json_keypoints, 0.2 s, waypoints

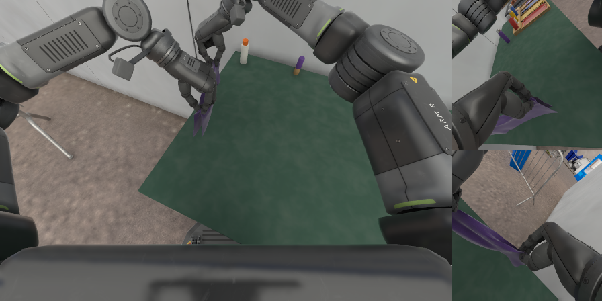R 600 48 967, 0 0 -100, 16 99 0, 0, tips 16 31 123, 23 47 125, 6 45 124, -10 42 56, -22 42 51. L 410 62 969, 0 -1 -100, 16 99 -1, 0, tips 16 -36 123, 21 -49 125, 6 -44 124, -10 -43 56, -22 -42 51. Base. Head 0 57. Camera 103 1 1314, 47 0 -88, 0 -100 0
{"right": {"points": [600.3, 48.1, 1086.9, 598.2, 38.0, 966.9, 601.4, 57.8, 966.9], "thumb": [15.6, 31.4, 123.5], "index": [22.8, 46.8, 124.5], "middle": [5.8, 44.5, 124.0], "ring": [-10.5, 42.4, 56.0], "little": [-21.9, 41.6, 51.0]}, "left": {"points": [409.7, 62.7, 1088.9, 411.1, 71.8, 968.9, 408.0, 52.1, 969.0], "thumb": [15.8, -35.6, 123.2], "index": [21.1, -49.0, 124.6], "middle": [6.3, -44.0, 123.9], "ring": [-9.7, -43.1, 55.8], "little": [-21.9, -42.0, 50.8]}, "base": [0.0, 0.0, 0.000], "head": [0.000, 1.001]}

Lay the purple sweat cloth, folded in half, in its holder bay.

{"right": {"points": [600.6, 48.5, 1086.9, 598.6, 38.3, 966.9, 601.7, 58.0, 966.8], "thumb": [18.1, 60.6, 111.4], "index": [18.5, 32.5, 117.4], "middle": [4.3, 32.6, 116.4], "ring": [-10.7, 42.7, 55.6], "little": [-21.2, 40.8, 51.6]}, "left": {"points": [409.7, 63.1, 1088.8, 411.1, 72.2, 968.8, 407.9, 52.5, 968.9], "thumb": [18.9, -61.5, 111.8], "index": [19.3, -34.4, 117.6], "middle": [3.8, -33.0, 116.5], "ring": [-9.8, -43.3, 55.7], "little": [-21.6, -42.1, 50.7]}, "base": [-0.3, -0.4, 0.000]}
